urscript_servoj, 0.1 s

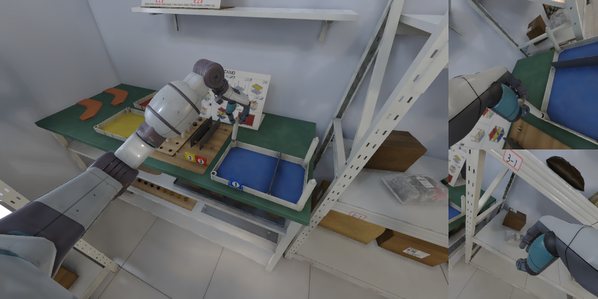R joints 35 81 19 118 78 -84 25, 589 -513 367, 1 1 -100, 100 0 1, 28, tips 21 34 153, 30 82 155, 6 82 155. L joints 74 35 -27 94 55 -81 -21, 842 239 173, 15 11 -98, -69 72 -2, 10, tips 23 -44 152, 35 -75 154, 9 -74 154. Torso joints 450. Base. Head 23 42. Camera 208 32 593, 69 29 -67, 39 -92 0
servoj([0.6127, 1.4135, 0.3233, 2.0552, 1.3639, -1.4710, 0.4369]) # right
rq_move(196) # right
set_thumb([0.021, 0.034, 0.153]) # right
set_index([0.030, 0.082, 0.155]) # right
set_middle([0.006, 0.082, 0.155]) # right
servoj([1.2866, 0.6132, -0.4747, 1.6323, 0.9680, -1.4189, -0.3609]) # left
rq_move(234) # left
set_thumb([0.023, -0.044, 0.152]) # left
set_index([0.035, -0.075, 0.154]) # left
set_middle([0.009, -0.074, 0.154]) # left
set_torso([0.450])
set_base([0.000, 0.000, 0.0000])
set_head([0.3962, 0.7338])

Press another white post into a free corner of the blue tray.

servoj([0.6124, 1.4129, 0.3238, 2.0544, 1.3636, -1.4713, 0.4358]) # right
rq_move(195) # right
set_index([0.030, 0.083, 0.155]) # right
set_middle([0.006, 0.081, 0.154]) # right
servoj([1.2723, 0.6146, -0.4708, 1.6323, 0.9668, -1.3990, -0.3678]) # left
rq_move(255) # left
set_thumb([0.023, -0.074, 0.140]) # left
set_index([0.030, -0.059, 0.147]) # left
set_middle([0.008, -0.058, 0.147]) # left
set_base([0.000, 0.000, 0.0001])
set_head([0.3984, 0.7338])
